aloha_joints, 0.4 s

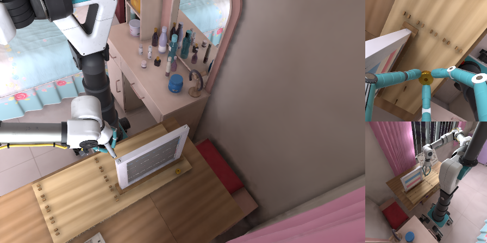R joints 87 51 -107 119 -99 66 67, 373 -107 217, 0 16 -99, -100 -3 -1, 20, tips 0 -16 199, 14 8 199, -14 9 199. Torso joints 482. Base. Camera 804 -234 1109, -38 41 -83, 56 82 15
[1.517, 0.886, -1.871, 2.078, -1.721, 1.146, 1.174, 0.11, 0.000, -0.016, 0.199, 0.014, 0.008, 0.199, -0.014, 0.009, 0.199, 0.482, 0.000, 0.000, 0.000]

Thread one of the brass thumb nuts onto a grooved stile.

[1.680, 0.910, -1.770, 2.095, -1.508, 1.301, 1.130, 0.03, 0.000, -0.009, 0.197, 0.007, 0.004, 0.197, -0.006, 0.003, 0.196, 0.482, 0.000, 0.000, 0.000]
